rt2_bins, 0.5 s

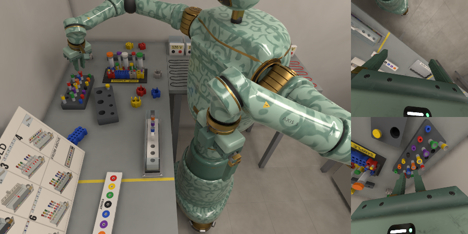R 519 -453 165, 9 -23 -97, 92 38 -1, 22. L 355 329 327, 1 0 -100, 0 100 0, 110. Base. Camera 619 559 805, -38 -59 -72, -87 50 5

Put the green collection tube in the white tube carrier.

0 153 60 100 128 128 163 204 128 128 128 128 128 128 0 128 128 128
